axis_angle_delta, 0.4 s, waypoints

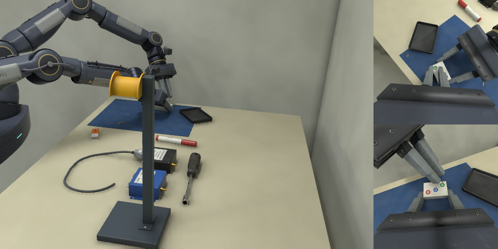R 569 416 17, 30 70 -65, 92 -39 0, 59. L 588 447 55, 37 -47 -80, -79 -62 0, 12. Camera 785 -997 550, -7 92 -39, 99 10 4

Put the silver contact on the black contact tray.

right position: 0.0 0.0 0.0; rotation: -0.27 -0.06 0.96 0.1; gripper: 4.9
left position: 0.3 -0.6 -1.7; rotation: 0.07 -1.00 0.00 0.6
